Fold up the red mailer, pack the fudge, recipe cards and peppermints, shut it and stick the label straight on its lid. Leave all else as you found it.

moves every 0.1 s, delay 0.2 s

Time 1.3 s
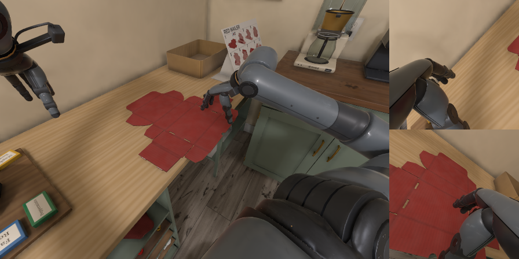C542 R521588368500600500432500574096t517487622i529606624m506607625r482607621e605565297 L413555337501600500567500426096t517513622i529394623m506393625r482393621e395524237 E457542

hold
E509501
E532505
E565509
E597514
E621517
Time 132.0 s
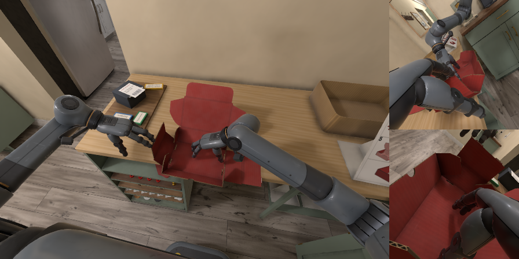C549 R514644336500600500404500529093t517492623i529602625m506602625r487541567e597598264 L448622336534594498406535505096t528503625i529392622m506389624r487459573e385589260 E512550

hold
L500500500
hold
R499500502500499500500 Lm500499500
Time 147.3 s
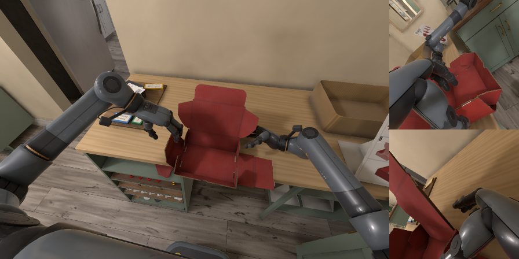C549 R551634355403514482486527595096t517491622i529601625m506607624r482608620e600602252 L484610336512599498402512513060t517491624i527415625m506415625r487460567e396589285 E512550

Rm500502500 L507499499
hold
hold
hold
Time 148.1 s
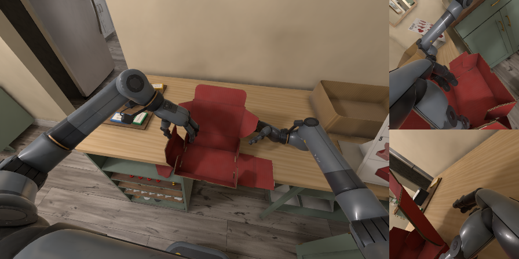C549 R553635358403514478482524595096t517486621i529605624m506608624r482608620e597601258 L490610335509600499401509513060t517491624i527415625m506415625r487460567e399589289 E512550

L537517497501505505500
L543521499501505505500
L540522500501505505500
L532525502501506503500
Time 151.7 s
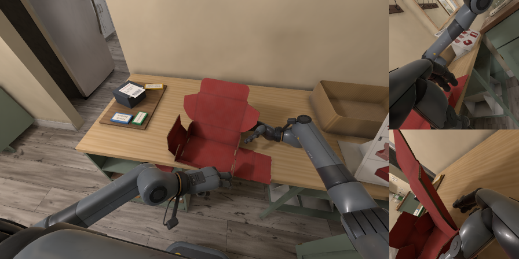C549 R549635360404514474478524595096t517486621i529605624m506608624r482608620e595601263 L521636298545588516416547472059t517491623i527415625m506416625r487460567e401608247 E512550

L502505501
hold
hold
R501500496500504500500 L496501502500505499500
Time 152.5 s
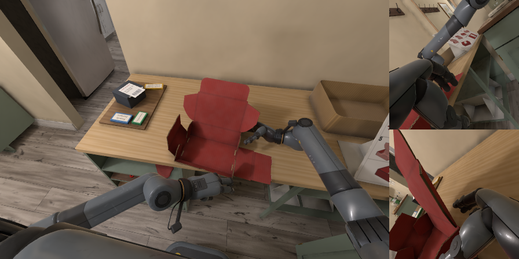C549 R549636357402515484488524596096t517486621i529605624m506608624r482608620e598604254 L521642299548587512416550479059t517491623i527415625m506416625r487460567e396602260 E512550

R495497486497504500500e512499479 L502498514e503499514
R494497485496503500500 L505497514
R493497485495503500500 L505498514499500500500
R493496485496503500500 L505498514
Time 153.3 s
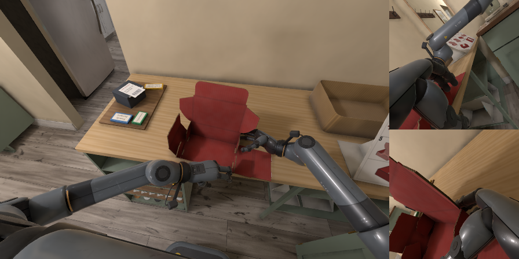C549 R544633346401514498503532595096t517482619i529609622m506612622r481612618e606603236 L523641310549587509415550483059t517491623i527415625m506416625r487460567e398601270 E512550

R491501493504514500500i501512489 L503500505
R491501492504514500500i500500499 L503500505
R490500492503513500500i499495504e486514475 L503500505
R489500494503513500500i499492506 L502500503
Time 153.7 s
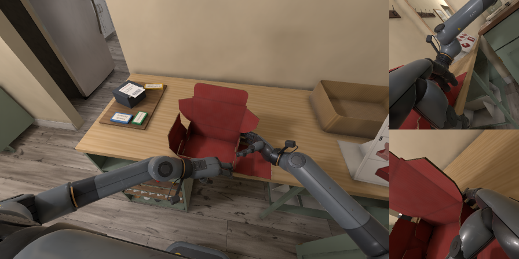C549 R541634344403515517521528594096t517476616i531625611m506619618r481620613e608602227 L524641312549587509415550483058t517491623i527415625m506416625r487460567e400602272 E512550

R489502497504515500500r500497502
R490503499503516499500r500496502
R492504500502515499500
R495503501501510500500i500499501r500495502
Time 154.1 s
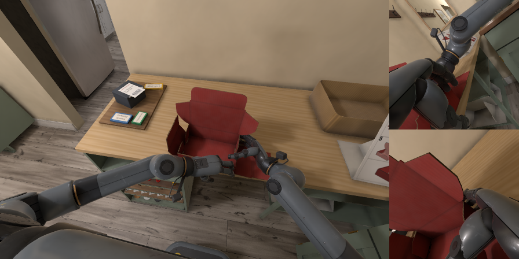C549 R537633343408514538540522589096t517476616i530618616m506618618r481621613e585617213 L525640313549587509415550483059t517491623i527415625m506416625r487460567e400602273 E512550

R499503501500505500500
hold
Rr500496502
hold
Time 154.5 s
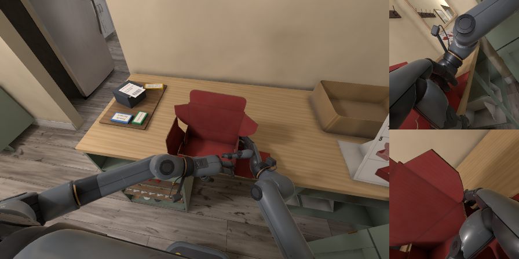C549 R535634344414514549551520584096t517476616i530617617m506618618r481618614e572621210 L525640313549587509415550483059t517491623i527415625m506416625r487460567e401602273 E512550

R499501499500499500500
R500502499502497498500 L500501500500498500500
R501504499505494496500 L501500500500497500500
R501505498506493496500 L501500500500496500500
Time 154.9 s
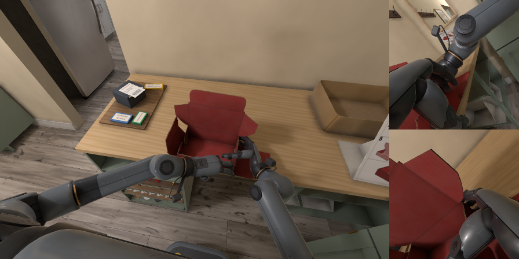C549 R535634344413514548550519585096t517476616i530617617m506618618r481618615e575620210 L525640313549586510415550483059t517491623i527415625m506416625r487460567e401602273 E512550

R502506498506494496500 L501500500500496500500
R501506499506495496500r500499500
R500506499507497496500r500501499
R500507499507498497500i500499500r500503499
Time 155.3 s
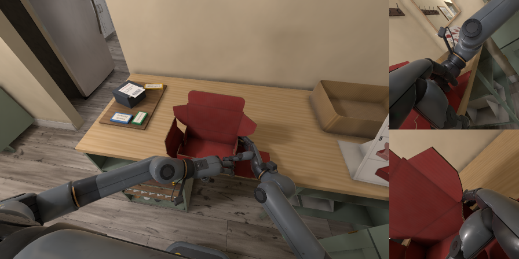C549 R536636343410515541542506591096t519476616i530618617m506618618r481615616e590615215 L525640313549586513416551479059t517491623i527415625m506416625r487460567e400602272 E512550

R500509498506499497500
R501509498505500497500t492499499
R500509497t491498499
Rt490497498
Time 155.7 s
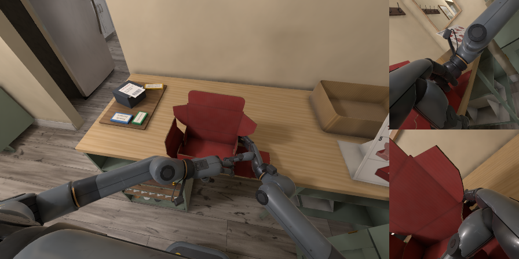C549 R536637343410516540540498591096t525478617i530617617m506618618r481618615e594613217 L525641313549586513416550478059t517491623i527415625m506416625r487460567e400602272 E512550

Rt489497498
Rt488497497
R499508498502500500500t487496497
Rt485496497
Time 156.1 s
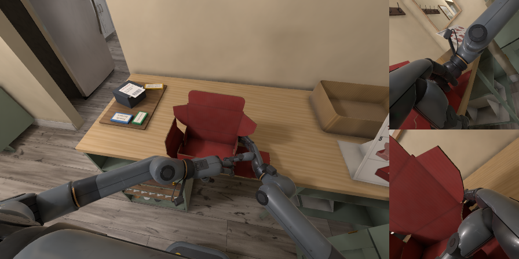C549 R536637343410517540540498591096t525477617i530617617m506618618r481618615e594613217 L525641313549586513416550478059t517491623i527415625m506416625r487460567e400602272 E512550

Rt484495496 L493500496500499501500e493493498
Rt483495496 L478498488500498501500
Rt482497496 L464496485500499500500e472481472
Rt490499499m500499500r500496502 L457494492500501499500e476487458
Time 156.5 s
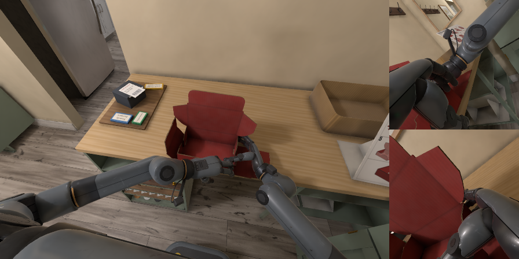C549 R536637343410517540540498592096t522476617i530617617m506618618r481618615e594613217 L520640311548587513416550477059t517491623i527415625m506416625r487460567e396599270 E512550

Rt495506502i500498501m500498500r501495503 L454494501500504498500
Rm500498501 L452494509500506497500
Rt495504501 L450494513500506497500
Ri500498501r500499501 L449493514500506498500
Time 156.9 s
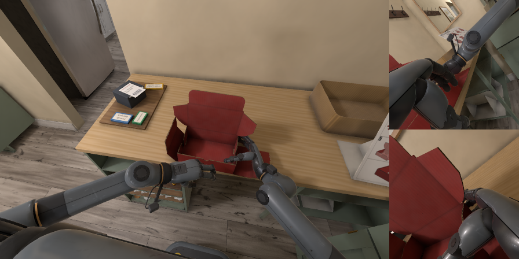C549 R536637343410517540540498592096t524479618i530616617m506617618r481614617e594613217 L500637311551585511417552481059t517491623i527415625m506416625r487460567e387594252 E512550

Rt492502500i500498501m500499500r500498501 L449492514500506498500e494490484
Rm500499500 L449492515500507498500
Rt492501500i500498501m500499501 L450492517500508498500
Rt492500500i500497502m500498502r500497501 L452491521500509499500
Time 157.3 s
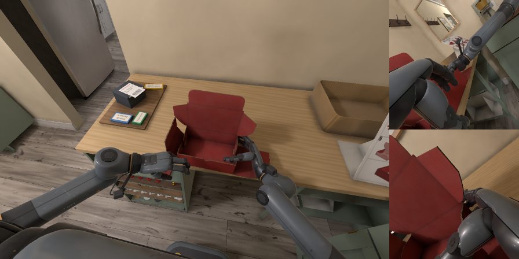C549 R536637343410517540540498592096t525482619i530615618m506616619r481612618e594613217 L480634315554584507417555488059t517491623i527415625m506416625r487460567e384589244 E512550

Rt492499499 L454490525500510500500
Rt492498498i500498501r500498501 L456490527500511500500
L468492531499511500500
Rt491496498 L489498539499511500500
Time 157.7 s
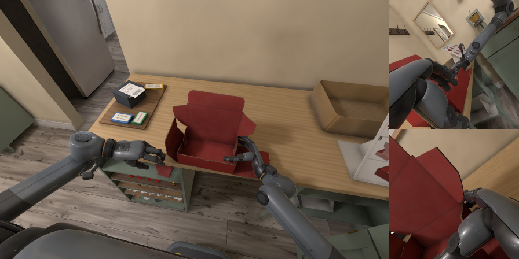C549 R536637343410517540540498592096t526483619i530614619m506614620r482609619e594613217 L460630324556583500417556501059t517491623i527415625m506416625r487460567e382584252 E512550

Ri500500501 L506502545500511501500
L515504548500511501500
Rm500501500 L514503539500509501500
Ri500499500 L508501520500505501500
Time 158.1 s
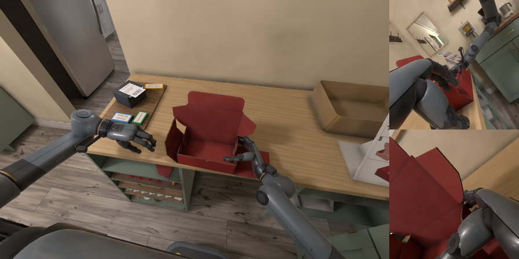C549 R536637343410517540540498592096t525482619i530614619m506614621r482609620e594613217 L456629341556583490419556515059t517491623i527415625m506416625r487460567e390588276 E512550

hold
Rt491498499
hold
hold
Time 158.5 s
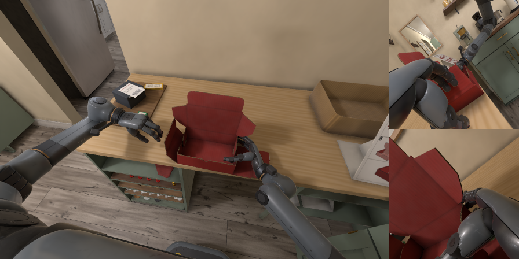C549 R536637343410517540540498591096t525481618i530614619m506614621r482609620e594613217 L459630349554583486420556520059t517491623i527415625m506416625r487460567e394589282 E512550

hold
L501500501
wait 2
L500501501
hold
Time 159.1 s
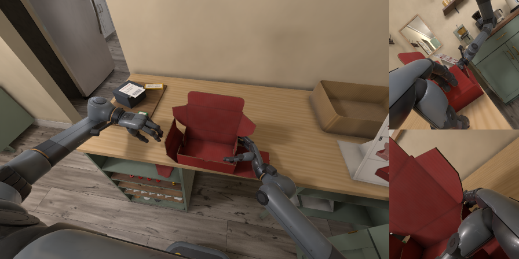C549 R536637343410517540540498592096t525480618i530614619m506614621r482609620e594613217 L460630349554583486419556520059t517491623i527415625m506416625r487460567e394589282 E512550

L501500501
L510501502500499499500
L521502503500499498500
L524501501499499497500t500499500i500501500m500501500e510512502
L522500498499500495500
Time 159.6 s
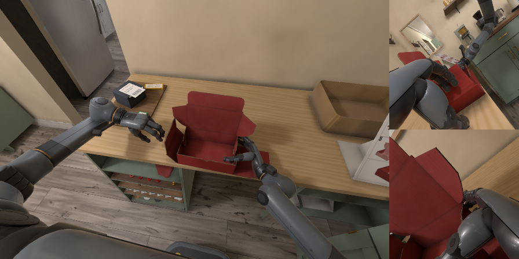C549 R536637343410517540540498592096t526480618i530614619m506614621r482609620e594613217 L465630349556582486421558519059t517491623i527415625m506416625r487460567e396590283 E512550

L521500496499500495500t500496500i500502500m500502500r500500499
L520500496499500495500t500492500i500504500m500503500r500500497
L520500496499500495500t500499500i500501500m500501500r500500499
L521501496499500495500t500501500i500501500m500501500r500500501
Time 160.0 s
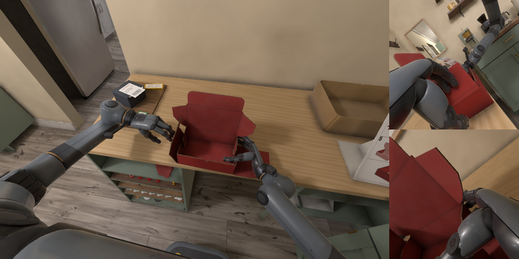C549 R536637343410517540540498592096t525480618i530614618m506614621r482609620e594613217 L475630347562577485425564518051t517486624i527418625m506418625r487460565e399595283 E512550

L520502496499499494500t500502500
L520504496498500493500
L519505496498500494500t500495500i500502500m500502500r500500499
L518505497t500499500i500501500m500501500r500501500
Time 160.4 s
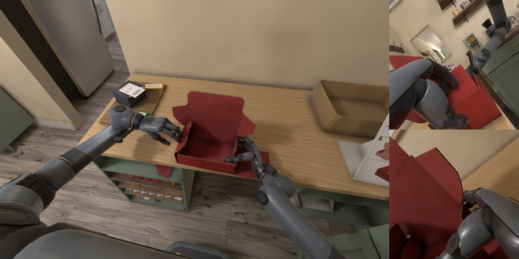C549 R536637343410517540540498592096t525480618i530614618m506614621r482609620e594613217 L484631345569570483432571516052t517488624i527419625m506419625r487460567e403599282 E512550

L514505497501500505500r500501500
L509504498503500512500r500500501
L506504499504500516500
L506504500504500518500t500499500i500501500m500501500
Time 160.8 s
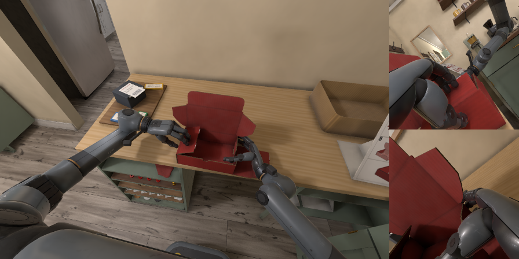C549 R536637343410517540540498592096t525480618i530614618m506614621r482609620e594613217 L488632344564575485427566517050t517486624i527420625m506420624r487460567e404599283 E512550

L506504500504500518500t500496500i500502500m500502500r500500499
L505505500504500518500t501492500i500504500m500504500r500500497
L504506500504500518500t501490499i500505500m500504500
L503507500504500518500t500496499i500502500m500502500r500500497
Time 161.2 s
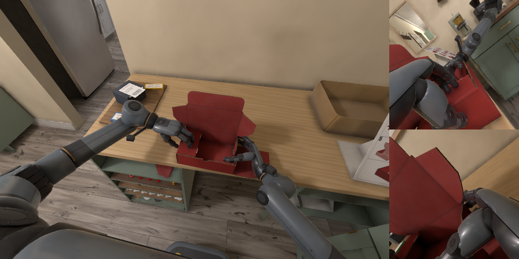C549 R536637343410517540540498592096t525480618i530614618m506614621r482609620e594613218 L490635344538592491410539521043t517482624i526422625m506422624r487460565e400592288 E512550

L503507500504500518500r500500497
L502507500504500517500r500499498
L501507501504500517500
L501507501503500516500
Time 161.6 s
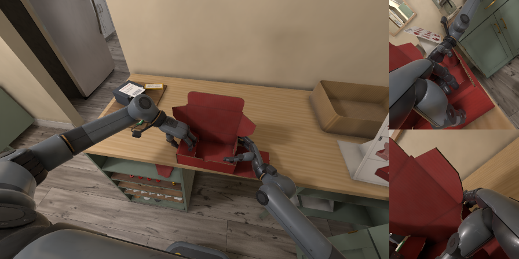C549 R536637343410517540540498592096t525480618i530614618m506614621r482609620e594613217 L490637344513599497403513523039t517479623i526424625m506423624r487459562e400585294 E512550

L500506501503500516500r500500501
L499506501503500514500t500496500i500504500m500504500
L499504502502500509500
hold
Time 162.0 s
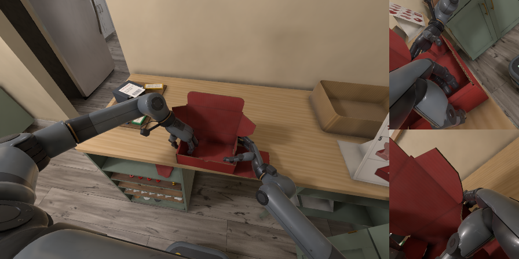C549 R536637343410517540540498592096t525480618i530614619m506614621r482609620e594613217 L489640344492600502403492523038t517479623i526424625m506424624r487459563e402579300 E512550

L500500501t500497500i500503500m500503500
Li500504500m500504500
Lt500498500
Lt500498500i500504500m500504500
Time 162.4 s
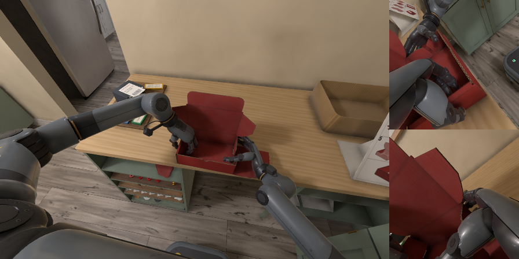C549 R536637343410517540540498592096t525480618i530614619m506614621r482609620e594613217 L489640344489599502403489523031t517474623i526427625m506427624r487459563e403579301 E512550

Lt500497500i500504499m500504499
Li500504499
Lt500497500i500504499m500504499
hold
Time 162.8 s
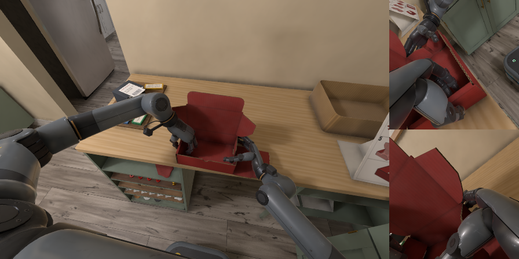C549 R536637343410517540540498592096t525480618i530614619m506614621r482609620e594613217 L489640344489599502403489523027t517473623i526429624m506429624r487459563e403579301 E512550

Lt500496500i500504500m500504500r500500499
Lt500495499r500500498
Lt500494498i500505499m500504499r500500497
Lt500496499i500504499m500504499
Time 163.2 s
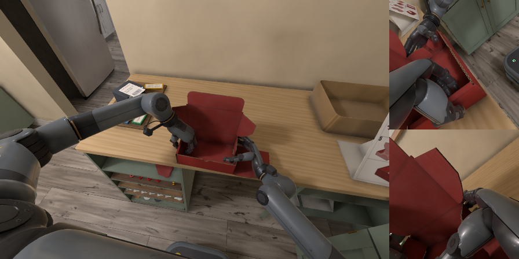C549 R536637343410517540540498592096t525480618i530614618m506614621r482609620e594613217 L489640344489599502403489523023t517471623i526431625m506431624r487459562e403579301 E512550

Lr500500497
Lt500499500i500501500m500501500r500499498
Lr500499500
L500501501500500501500t501492498i500503499m500503499r500500502
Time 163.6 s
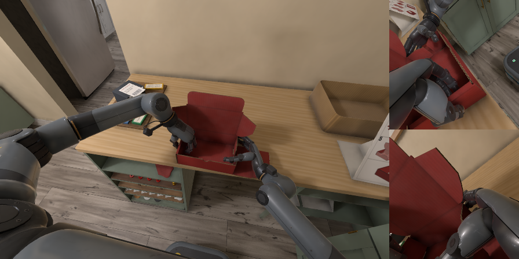C549 R536637343410517540540498592096t525480618i530614618m506614621r482609620e594613217 L489640344489599502403489523022t517471623i525432624m506433624r487459559e403579301 E512550

L498503501501500503500t502486496i500507499m500506498
L497504502501500505500t502485496m500507498r500500501
L498504502501500505500t501487496i499507499m500507498
L499503501501500504500t501488496i500507498m500506498r500500499
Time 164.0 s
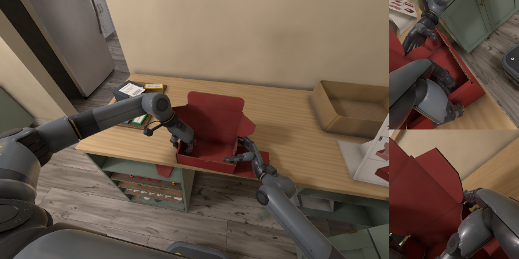C549 R536637343410517540540498592096t525480618i530614618m506614621r482609620e594613217 L488641344484599504404484523012t518465621i525436624m506436623r487459561e403578302 E512550

L499502501501500503500t501488496i500507498m500506498r500500499
L499501501t501488496m500506498
L499501501500500501500t501488496i500507498m500506498
L499501501t501487496i499507498m500507498r500500499
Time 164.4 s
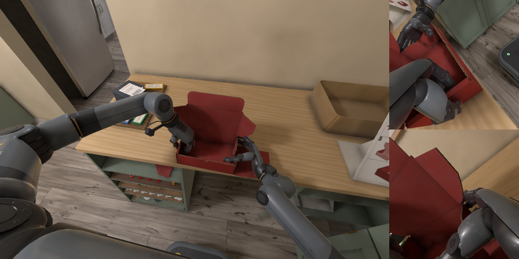C549 R536637343410517540540498592096t525480618i530614618m506614621r482609620e594613217 L487641344481598505405480523006t517461621i525439623m506439623r487458560e404577303 E512550

L499500501500500501500t502486495i499509498m500508498
L498500501t502485494m500509497
L498500501t502484494i499511497m500511496r500499499
L498500502t502483493i499513496m500512495
L497499502t502482492
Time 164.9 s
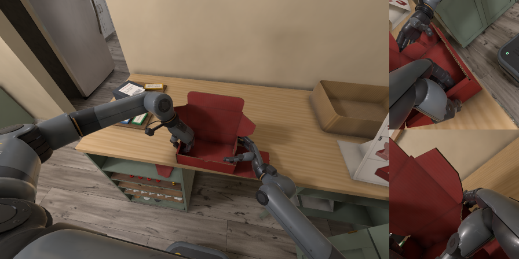C549 R536637343410517540540498592096t525480618i530614619m506614621r482609620e594613217 L487641344480598505405480523005t517460621i525439624m506439624r487458558e403577303 E512550

Lt502481492i499514495m500513495r500500499
Rt491498499i500502499m500502498r500502499 Lt503480491m500513494
Rt491500499i500499500m500499500r500499501
Rt491499499i500501500m500501499r500501500 Lt503478490i499515494m500514493
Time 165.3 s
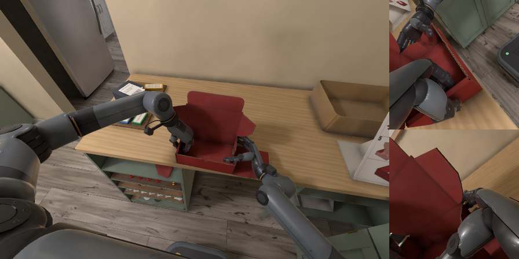C549 R536637343410517540540498592096t525479618i530615618m506615620r482610619e594613217 L487640345480598505405480523004t517460621i525439624m506439624r487458557e403577303 E512550

Rt491497499i500502499m500503499r499508495
Rm500503498
Rt492500499i500497501m500498501r500497502
Rt492499499i500500499m500501499r500503498
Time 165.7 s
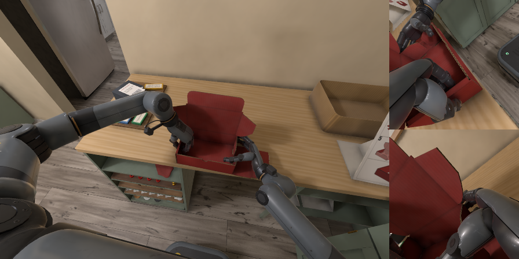C549 R536637343410517540540498592096t525477618i530617617m506617619r481616615e594613217 L487640345480598505405480523004t517460621i525439624m506439624r487458557e403577303 E512550

hold
R499506500499499502500t491499499i500501500m500501500r500498501 L498501502500500499500t501489496i499508498m500507498
R499501501493498505500t494497499i500502500m500501500r500502499 L498501502499500497500t500500499i500501500m500501500
R499496503489497507500t492497499i500501500m500501500 L499501502498499495500t500501500i500499500m500499500
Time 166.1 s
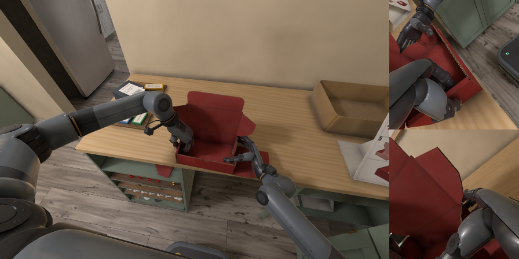C549 R536637343409517538539502592096t524478617i530616617m506617619r481615617e594613218 L486640344482598505404481523005t517460621i525439624m506439624r487458557e403577302 E512550

R499492505488497507500t492497498m500501499 L501500501499499494500t500501500i500498500m500498500
R499491504491497505500t496500499 L502500499499500494500t500501500
R500495501t499501500 L502500499499501494500
L502501499499500495500t501494499i500506499m500505499r500502508
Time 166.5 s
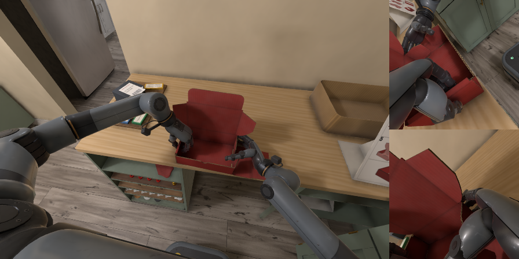C549 R536634343406515532535520592096t515475616i530617617m506618618r481618615e598610220 L487640344489599503403489523011t517464622i525436625m506437624r487458557e402578300 E512550

Rt501500500 L501501500499500497500t503481494i499512496m500511496r500502506
Rt501500500 Lt504471488i499516495m500515494r500500502
L500502500499500499500i499513495m500511494r500500497
Lt504473487i499512495m500511495r500500497
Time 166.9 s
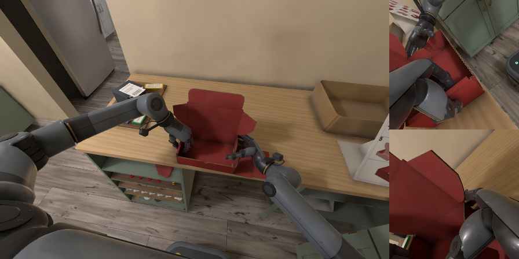C549 R536634344406514532534520592096t517476616i530617617m506618618r481618615e599610221 L488640344495600501403494523004t517462622i525441624m506441623r487459562e401579299 E512550

L500502500500500498500r500499497
Lr500499498
Lr500499498
Ri500499500
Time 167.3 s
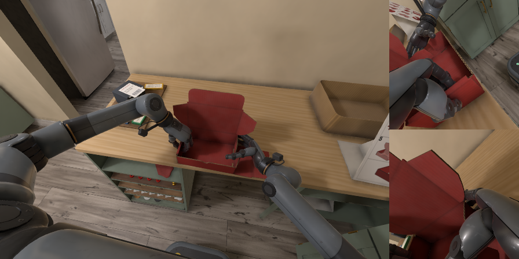C549 R536634344406514532534520592096t517476616i530618617m506618618r481618615e599610221 L488640344497600501403497523003t517461622i525441624m506441623r487458558e401580298 E512550

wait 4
R500501501
hold
R501500501
hold
hold
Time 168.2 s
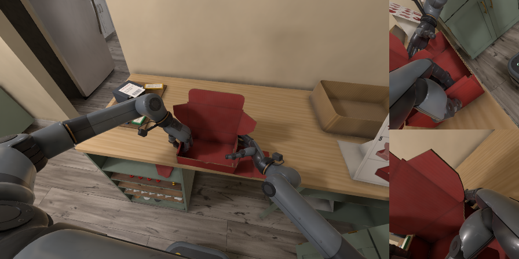C549 R536634344406514532534520592096t517476616i530617617m506618618r481618615e599610221 L488640344497600501403497523003t517461622i525441624m506441623r487458557e401580298 E512550

L500505499499500500500t503477490i499511497m500510496r500499499
L500509499499500499500t502483494i499508498m500506498
L500513499t501487496i500506499m500504499
R500501501 L500516499499500499500t502491497i500505499
L499519500t502492497i500503499m500502499
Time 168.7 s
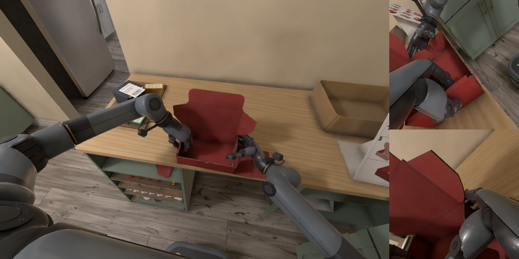C549 R536634344406514532534520592096t517476616i530617617m506618618r481618615e599610221 L488641345499600501403499523004t516462622i525441624m506441623r486457556e401581298 E512550

L498521500498500500500t501493498i500502499
L497521500498499500500t501493498i500501499m500499500
hold
Lt501492498i500499500
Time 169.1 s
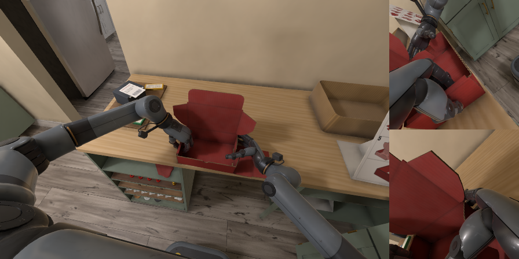C549 R536634344406514532534519592096t517476616i530617617m506618618r481618615e599610222 L488642346501600503403501523006t517466623i524443623m506443622r486457554e401582298 E512550

Rr500500499 Lt500493498
Ri500501500
Lr500500503
hold
Lr500500504
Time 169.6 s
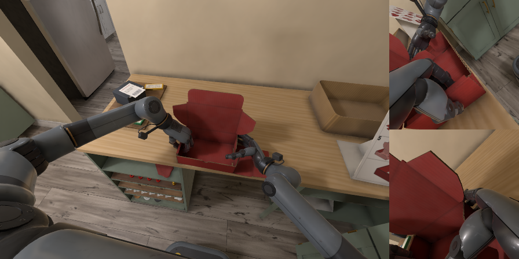C549 R536634344406514532534519592096t517476616i530618616m506618618r481618614e599610222 L488642346501600504403500523008t517467623i525442623m506442623r486458553e400582298 E512550

R499502504i500499500r500500501 Lm500499501
R499503505
Lt500493498
hold
